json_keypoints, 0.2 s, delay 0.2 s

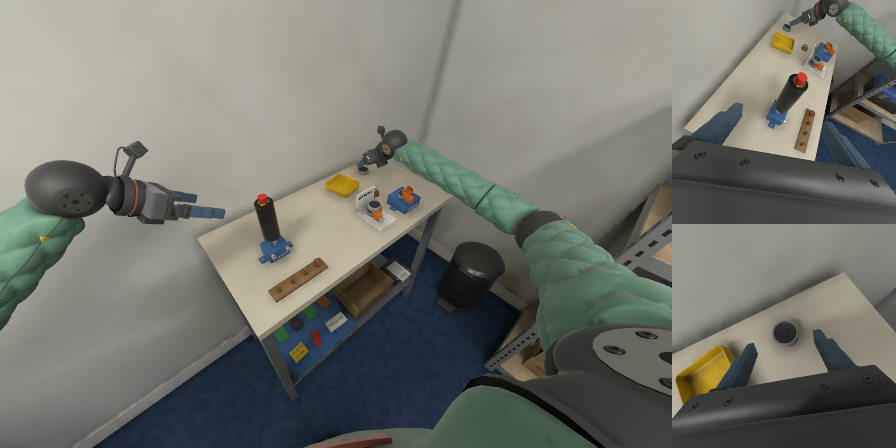R 990 -460 868, 68 9 -73, 13 -99 0, 79. L 642 113 1061, 36 -70 -62, -82 -56 14, 110. Base. Camera 140 -28 1420, 68 -23 -69, -32 -95 0
{"right": {"points": [908.8, -470.9, 955.3, 984.1, -411.5, 867.9, 996.8, -509.4, 868.1]}, "left": {"points": [598.6, 196.5, 1135.7, 589.1, 77.0, 1070.5, 695.7, 149.2, 1052.3]}, "base": [0.0, 0.0, 0.000]}

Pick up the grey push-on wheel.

{"right": {"points": [917.6, -470.1, 944.7, 993.9, -417.3, 857.4, 1004.8, -502.2, 857.6]}, "left": {"points": [599.1, 196.8, 1135.3, 589.5, 77.3, 1070.2, 696.1, 149.4, 1051.9]}, "base": [0.1, 0.0, 0.000]}
